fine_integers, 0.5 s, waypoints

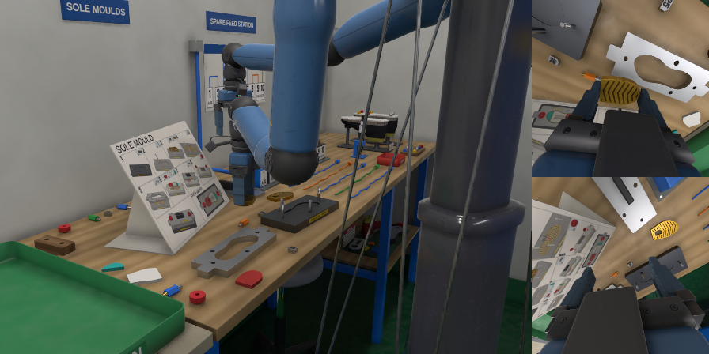R 673 51 246, 0 0 -100, -2 -100 0, 94. L 431 148 114, 0 0 -100, -68 73 0, 65. Base. Camera -564 667 477, 83 -49 -27, -51 -86 1
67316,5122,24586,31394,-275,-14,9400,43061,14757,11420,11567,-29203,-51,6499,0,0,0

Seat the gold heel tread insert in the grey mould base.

67299,5105,24596,31402,-275,-6,9400,46280,-2933,8955,6475,-30695,1,5071,-14,-5,0
